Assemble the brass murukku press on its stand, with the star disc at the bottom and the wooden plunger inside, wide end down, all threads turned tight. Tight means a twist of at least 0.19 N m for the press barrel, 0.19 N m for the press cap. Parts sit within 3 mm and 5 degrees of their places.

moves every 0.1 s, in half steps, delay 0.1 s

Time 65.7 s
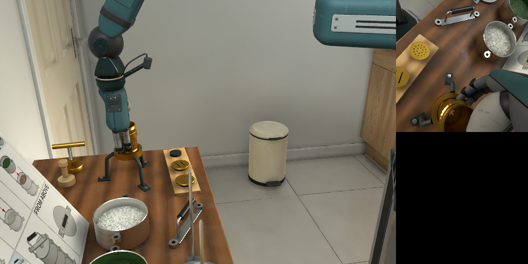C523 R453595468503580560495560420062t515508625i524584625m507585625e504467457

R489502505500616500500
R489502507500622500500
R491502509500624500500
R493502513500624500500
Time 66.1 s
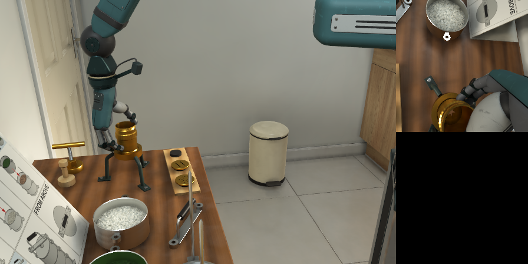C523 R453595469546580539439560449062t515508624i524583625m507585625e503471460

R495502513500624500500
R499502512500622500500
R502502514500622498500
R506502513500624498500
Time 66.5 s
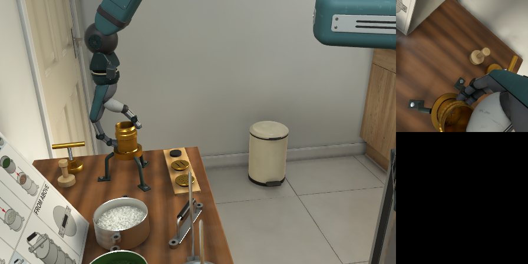C523 R453595469557580483423559523061t514508624i524583625m507585625e504470465

R507502511500624498500
R509502509500622498500
R511502507500624498500t504524497
R513502505500624498500
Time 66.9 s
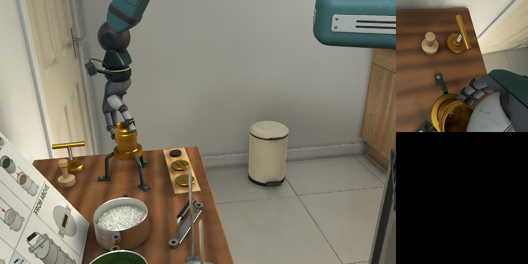C523 R453595470528580448460559570061t514508624i524583625m507585625e506465468

R514502502498624496500
R514502498498622496500
R511502495500622498500
R509502493500622498500
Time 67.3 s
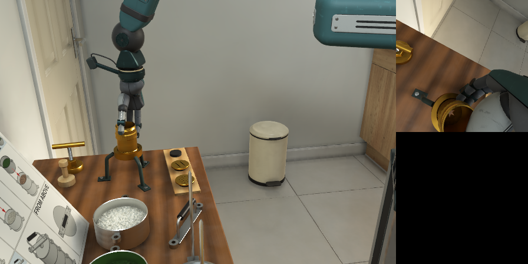C523 R454595470471580447537560571062t516507624i524583625m507584625e506461467

R507502491500610498500
R505502493500586500500
R502500496500556502500t501512500i499495500m500493500
R500498498500526502500t500499500i500500501m500500501
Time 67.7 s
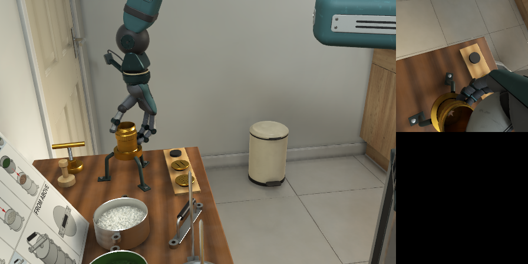C523 R454595469447580472571560537061t516507624i524583625m507584625e506459463

R500496502500494502500t500498500i500502500m500502500
R498494504500464502500t500496500i500503500m500504500
R495494507500432500500t500493500i500508499m500508499
R493496507500402500500t500495500i500508500
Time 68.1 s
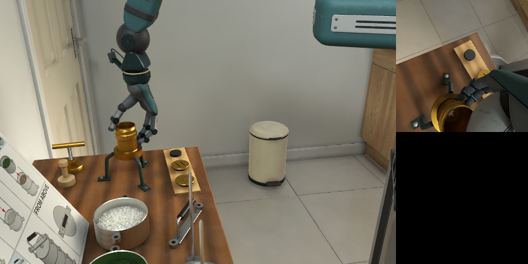C523 R454594470450580466566560545068t516504624i524587626m507588625e507459464

R491498507500384500500i500505500m500504500
R489500505500378500500
R486500504500376500500t500501500
R488500499500378500500
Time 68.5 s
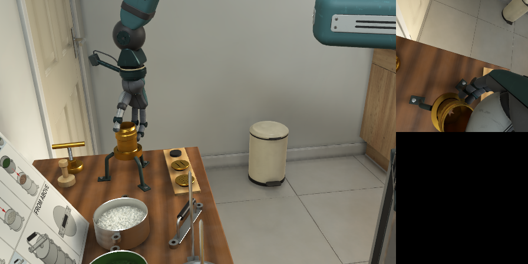C523 R453594470491580440513560579078t516500624i524593626m507593625e506462468

R488500497500378502500
R487500495500376502500
R489500493500376500500
R493500489500376500500
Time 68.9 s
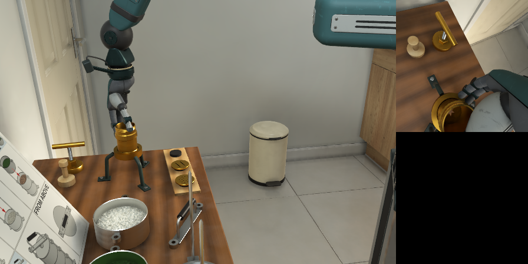C523 R453594470540580455447560560077t516501624i524593626m507593625e505467467

R494500487500378500500
R496498486500378500500
R501500488500376500500
R505500487500376500500
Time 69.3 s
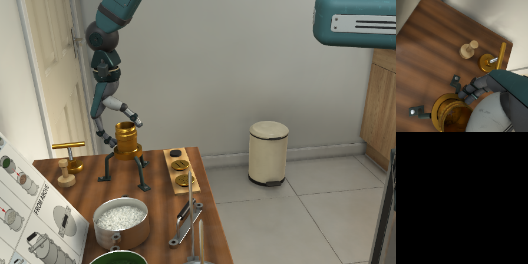C523 R452594469560580502420560498077t516501624i524593626m507593625e503470463

R507500489500378500500
R507498491500378500500
R509500493500378500500t500504500m500498500
R511502495500378500500t500512501i500496501m500495500
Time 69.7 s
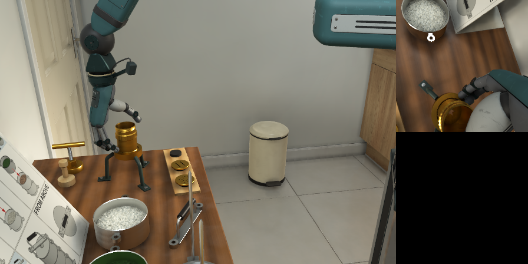C523 R453594469537580548451560437077t516501624i524593626m507593625e503468458

R512504497500390500500t500506500i500496500m500495500
R510504499500414500500t500504500m500495500
R506504499500446498500t499497499m500495500
R502502500500474498500t499498500i500497500m500495500
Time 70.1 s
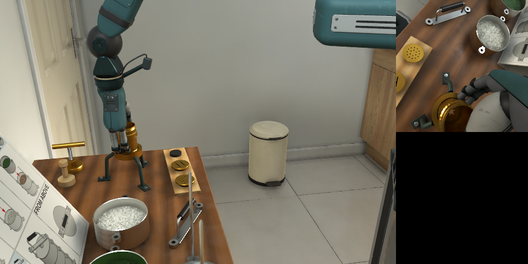C523 R454595468497580560504560420066t516507625i524589626m507587625e504465456

R500502500i500496500m500499500
R500502500500500500500m500501500
R498500500500514500500i500496500m500501500
R496500500500538500500t500501500i500501500m500499500
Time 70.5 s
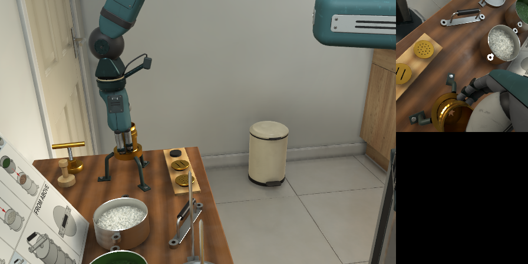C523 R453595468495580560507560420066t515505624i524586626m506586625e504466456

R492500503500568500500t500510500i500497500m500495499
R490502503500598500500t501519499i499492500m500490499
R489500505500618500500t502525498i499489499m500488498
R489500509500624500500t502523498m499487498
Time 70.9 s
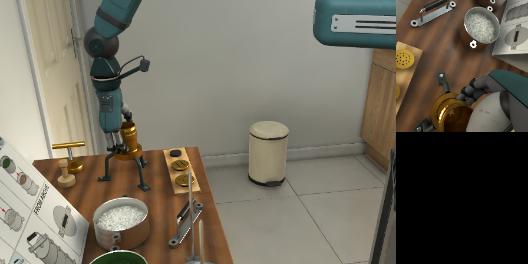C523 R453595468526580554466560428062t514508624i524584626m507585625e503469458

R491502511500624500500t502524497i499489499m499485497
R493502513500624500500
R495502513500624500500
R500502514500626500500
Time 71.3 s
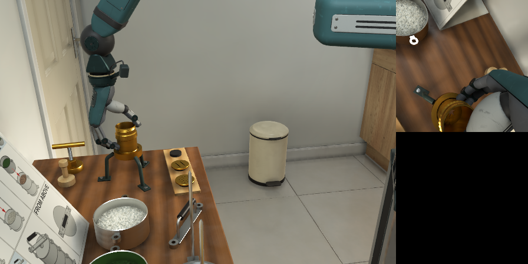C523 R453595469558580514422560481061t515509624i524583625m506585625e503471463

R502500514500626498500
R506500513500624498500
R507502511500624498500
R509502509500624498500
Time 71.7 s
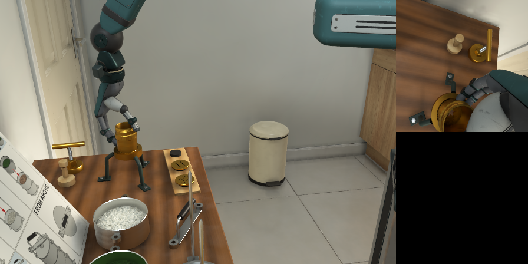C523 R453595470547580464436559549061t515509624i524583625m506585625e505468467

R511502507500626498500
R513502505500626498500
R512502503500612496500
R510502499500586496500
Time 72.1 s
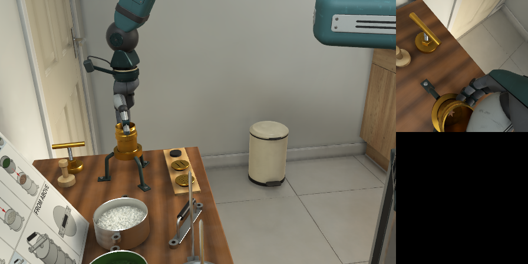C523 R453595470501580440497560580061t514508624i524583625m506585625e506463468

R506502499500556498500
R502502500500526498500
hold
hold
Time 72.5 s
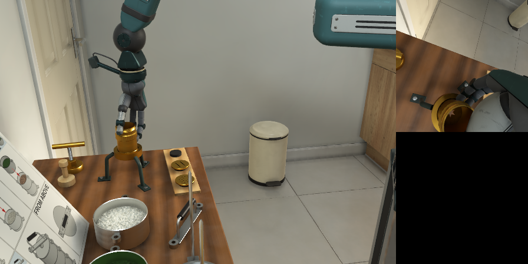C523 R453595470481580443525560576061t514508624i524583625m506585625e506462467

R502500500500516500500
R504502498500536500500
R506502497500550500500
R506502497500558500500
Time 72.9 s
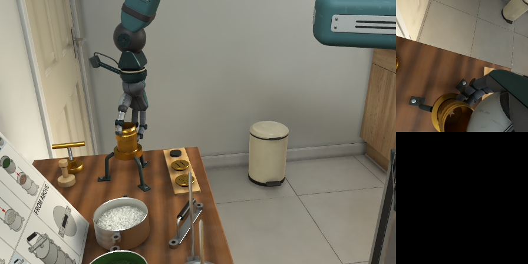C523 R454595470472580447537560571061t514508624i524583625m506585625e506461466

R505502495500562500500t504524497
R505502495500562500500
R505502493500562500500t508524497
R505502493500562500500
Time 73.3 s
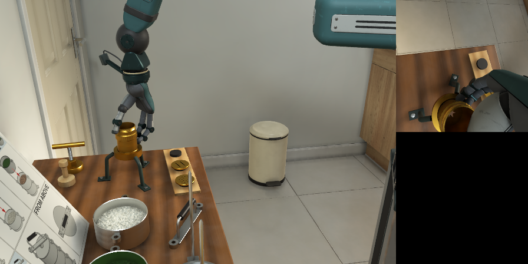C523 R454595470453580463563560549061t510508624i525582625m507585625e506460464

R503500492500562500500
R503502494500562500500t513524498i497491499
R500502498500546502500
R498502500500530502500t517524498i496490499
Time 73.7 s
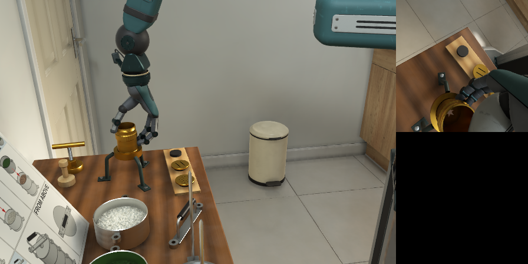C523 R454595469442580485578560520058t506510623i526582625m506582624e506459461

R496502502500520502500t519524498m500490499
R496502504500518502500
R497502506500518502500t521524497
R498502504500496500500
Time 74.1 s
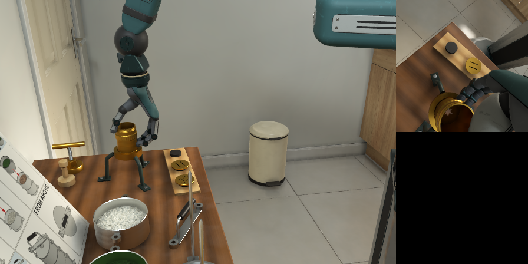C523 R455595468441581493580559510056t506510623i524582625m507581625e506459460

hold
hold
hold
hold
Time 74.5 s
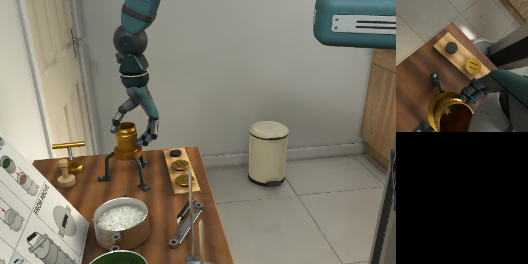C523 R455595468442581490580559513056t509511624i524582625m507581625e506459460

R500500502500500500500t519523497i497489499m498490498
hold
Rm499494499
R499502508
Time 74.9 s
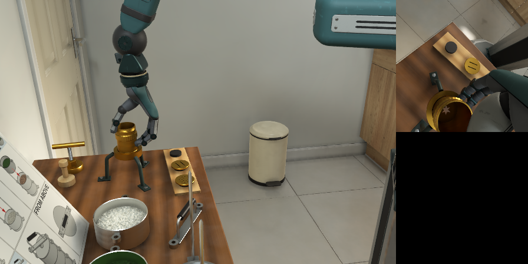C523 R455595467443581489580558514052t513511624i522582625m505575624e506459460

hold
hold
Rt509513499i500493500m500499500
R499502512500504504500t502502500i500499500m500499500
R500502514t500498500i500502500m500502500
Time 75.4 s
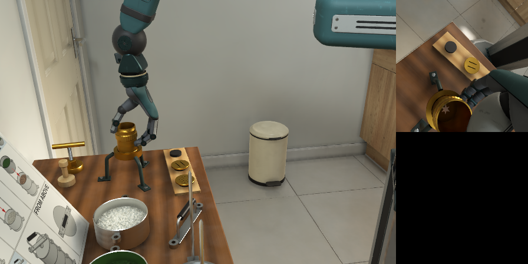C523 R455595467443581490580558513053t512511624i522583625m504575624e506459460

Rt501497500i500504500m500504500
R497502510500502502500t504494500i500508500m501511500
Rt505495500i501508500m502514500
Rt505496501i502503500m502512501
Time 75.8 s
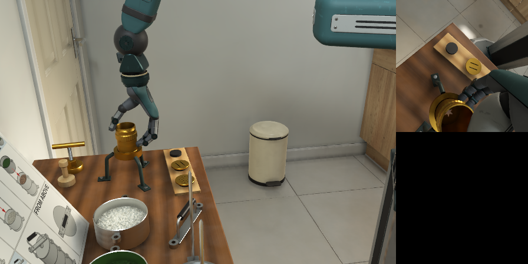C523 R454595469442581491580559512072t514503624i522591625m505589624e506459461

R500500498t502499501m501504501
R502496498500496502500t501496500i501503500m501504500
R505488505500490504500t500497500m500503500
R505474511501478508500
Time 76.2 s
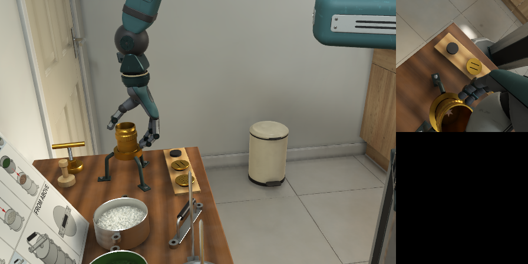C523 R455594469441580488578561516080t516499624i523594625m506594625e507458461

R503454512503462512500
R501438510504448514500
R499430508508442513500
R497438506507448511500
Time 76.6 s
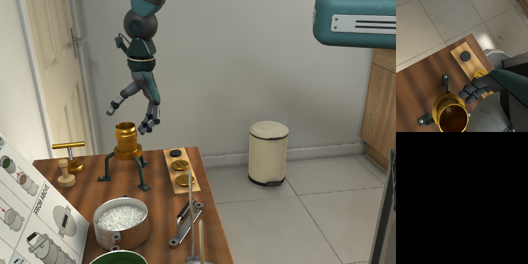C523 R455583470440575471564566540081t515499624i523594625m506594625e511447463

R496454502505462507500
R498474502504478504500
R500488500502490502500
hold
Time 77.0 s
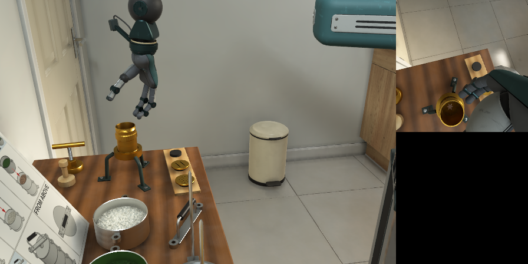C523 R455576470444574462552567554081t515499624i523594625m506594625e515441464

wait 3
Rt500498500i499503500m500490499
Rt500494500i496507500m499469488
Rt499491499i493510499m499453465
Rt500492498i493508498m500463458
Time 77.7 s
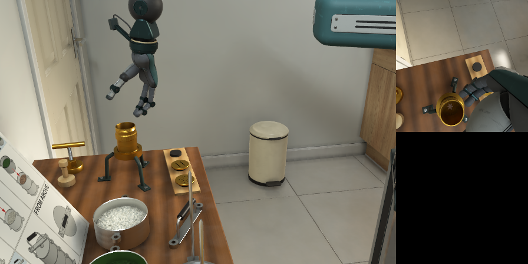C523 R455576470444574463552567554076t515495624i521600625m505572618e515441464

Rt500495499m501482468
hold
Rm501498493
Ri500503499m500500495
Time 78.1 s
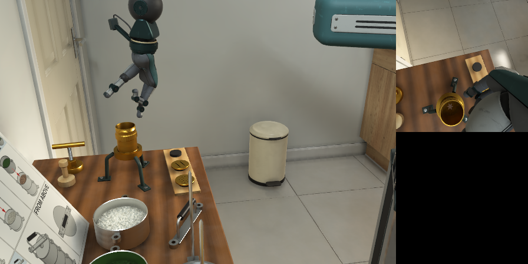C523 R455576470444574463552567554070t515488623i515603625m506544579e515441464

R496498500t500509502i500490501m500500496
R490494501500498502500t500511502i500487501
R478492503502490504500t500514501i500487500
R460498503505476509500t500511500i500490500
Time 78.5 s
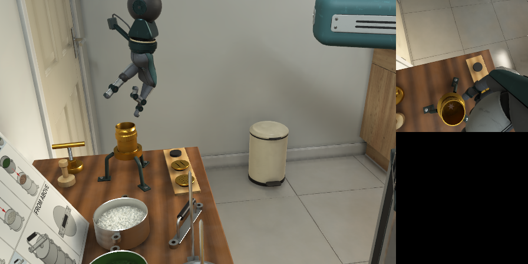C523 R453575470444574462551567554056t515497625i515592626m506543575e514441464

R448506504510462515500t500509500i500489500
R440514503514450520500t500509500i500488500
R440518503519444522500t500509500i500490500
R442520501523442524500t500509500i500495500
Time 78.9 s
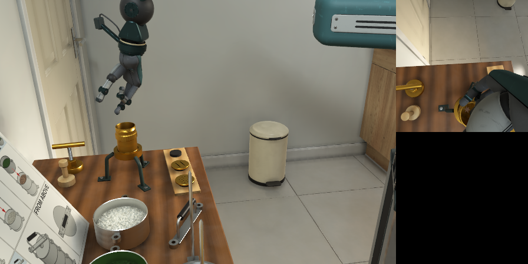C523 R443577470449571452525566571037t515509625i515578626m506543574e511447465

R446522500525442523500t500508500
R449524498529444523500t500501499i500495499
R453526497531446521500t500500499i500499500
R455530497533446520500t500504499i500495499
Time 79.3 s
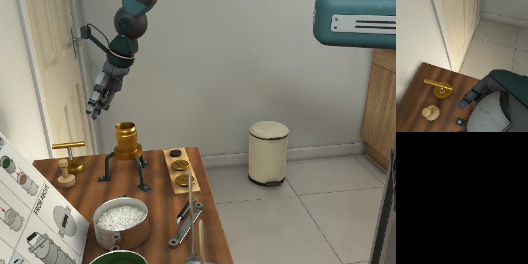C523 R432581470459574447483552584027t515516624i515573625m506543574e508456465

R455532495535448520500t501513498i501489498m500500497
R457536493537448522500t500503500i500502500m500501500
R459540491537450520500m500500501
R463544490539454520500t499495501
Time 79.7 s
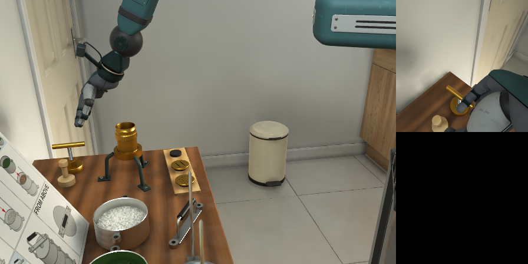C523 R423589469468581452446526580019t516523624i516570625m506544573e504467464

R468548488534460518500
R474550487528468513500
R481546488519478510500
R487534491
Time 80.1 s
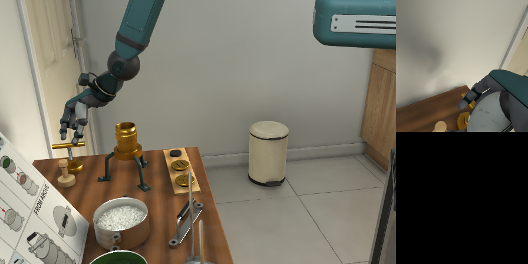C523 R417599467471588463425503566025t515519624i515574625m506543574e502480463

R495522495
R498510498
R500502500500500500500
hold
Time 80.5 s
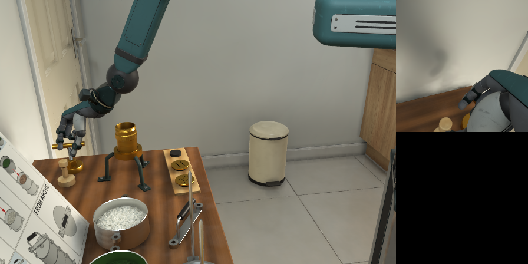C523 R416603466470588464423500564025t515519624i515574625m506543574e502484462

hold
R498506498
R496510496
R495520493500498500500
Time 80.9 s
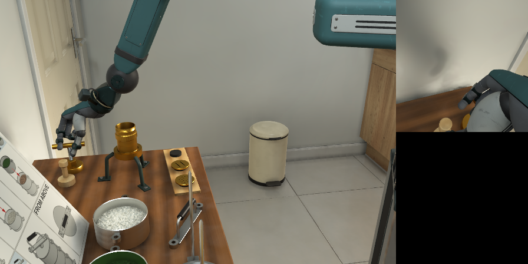C523 R415603466470588464423500564025t515519624i515574625m506543574e502485462

R493526491
R493526491500498500500
R493520491t500506500i500496500
R495512493
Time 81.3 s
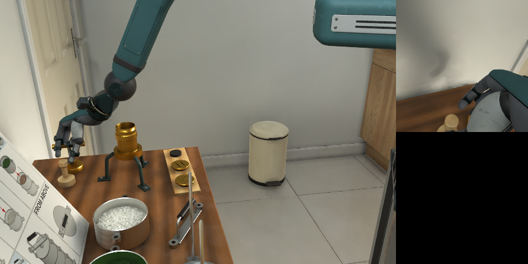C523 R414608464471588463422500563025t515519624i515574625m506543574e502490461

R498508496i500496500
Rt500504500i500496500
R500502500t500504500i500496500
Rt500504500i500495500
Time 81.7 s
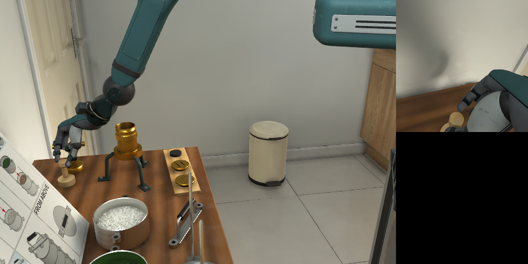C523 R413610463471588463422500563015t515526624i516569625m506543574e502492461

Rt500504500i500495500
Rt500504500i500495500
Rt500504500i500495500
Rt500500499i500499500
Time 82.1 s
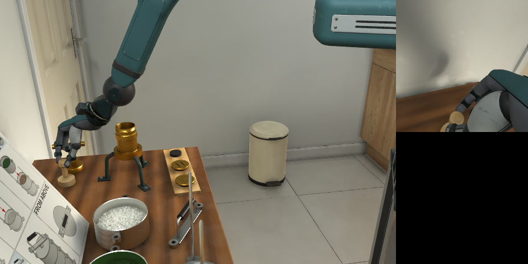C523 R413610463471588463422500563009t515530625i516564626m506543574e502492461

Rt500504499i500495499m500500499
Rt501508497i501492497m500500497
Rt501510498i501490497
Rt501510497m500500497
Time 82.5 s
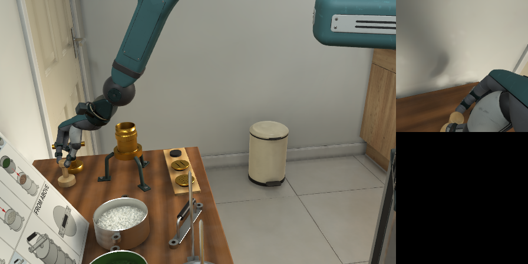C523 R413610463471588463422500563008t515530624i516562625m506543572e502492461

Rt500511497m500500497
R500498500m500500497
R500486500t501510498i502490497m500500497
R502472500
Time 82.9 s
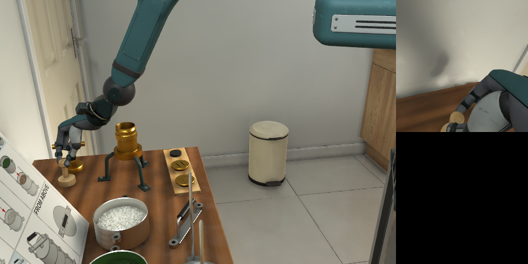C523 R413608463470588463422500563007t515531624i516563625m506544568e502491461

R504444502m500500497
R510422501
R518396502t501510497i501490497m500500497
R533384504
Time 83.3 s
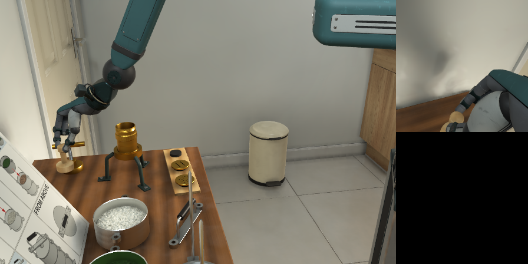C523 R415594464470588463422500563007t515531624i516563625m506544566e503475461

R549384506500502500500m500501498
R565394509
R586410510500504498500
R600428513500506498500
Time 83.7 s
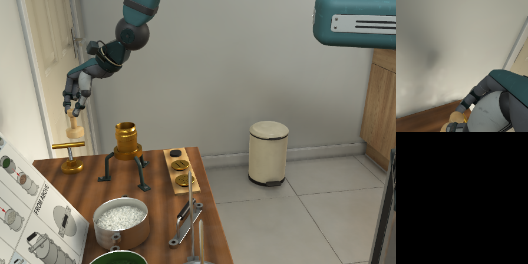C523 R431570466469588465424499565008t515531624i516563625m506545564e510450462

R604456514500506498500
R600480513500506498500
R584502510500506498500
R563514509
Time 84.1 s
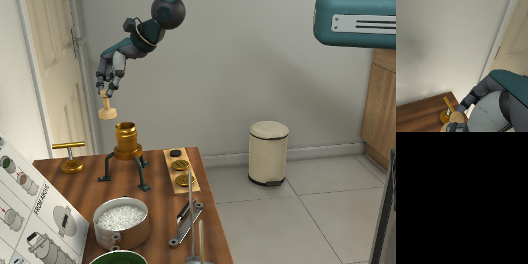C523 R450567469467588466427500568008t515531624i516563625m506545564e517438464

R539520504500502498500
R518518502
R506512501
hold
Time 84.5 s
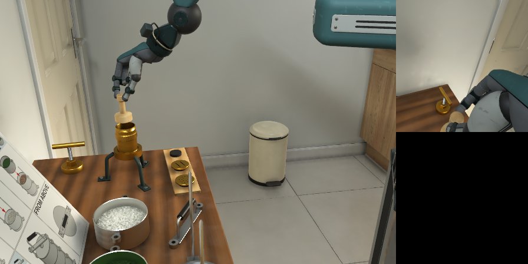C523 R453570469468588466427500569008t515531624i516563625m506545564e516440465

hold
hold
R500502500
R500506500
R502512500
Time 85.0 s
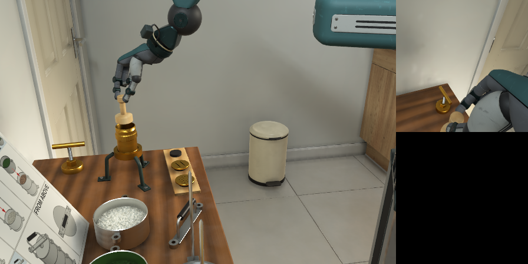C523 R453570469468588466427500569008t515531624i516563625m506545564e515440465

R502514502
R500516502
R500516500
R500518500
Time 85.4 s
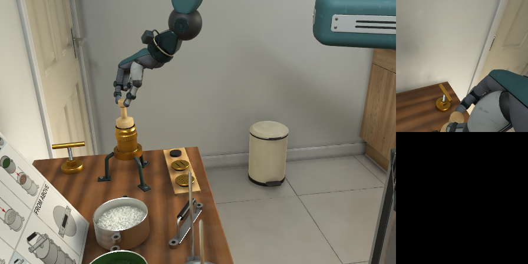C523 R454574469468588466427500569008t515531624i516563625m506545564e514443466

R500518500
R500526502
R500532502
R500538502
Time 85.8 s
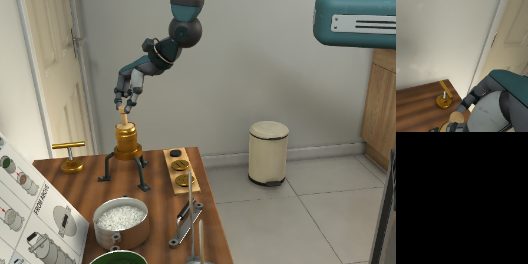C523 R454579470468588466427500569008t515531624i516563625m506545564e511448466

R500536500
R502534500
R500526500
R500518502
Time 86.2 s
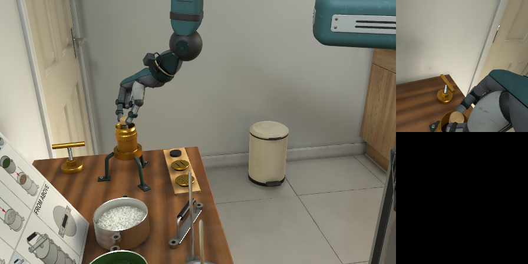C523 R454586469468588466427500569008t515531624i516563625m506545564e509454467

R500510502t501507498i501492498m500500499
R500502502t500503499i500497499
R500496500t500499500i500501500m500500501
R500494500t500497500i500503500m500500501
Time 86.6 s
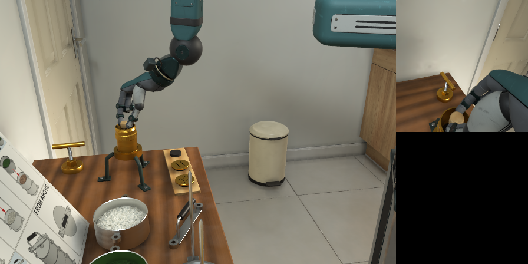C523 R454587470468588466427500569009t515530624i515564625m507545563e508455467

Rt500496500i500504500
Rt500497500
Rm500499503
Rm500499506
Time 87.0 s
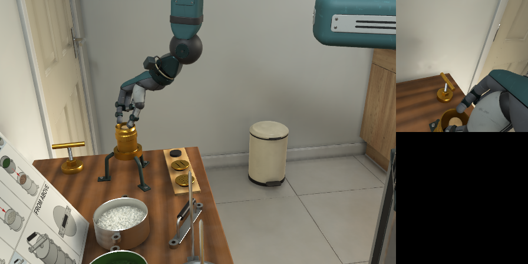C523 R453586470468588466427500569014t515527624i515567625m507544565e509455467

R498496502498502500500t500496500i500504500m500500503
R495484505496504500500m500500502
R482478514492510501500m500500502
R458486533482524498500m500500506
